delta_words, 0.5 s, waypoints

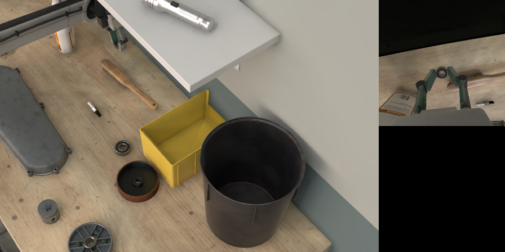R -219 1249 1260, 5 100 4, 60 0 -80, 32. Camera 2210, 0 80 60, 100 -1 0

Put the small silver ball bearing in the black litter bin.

R left 3 up 55 near 203 tipnear 1 cw 7 tipleft 1 close 32
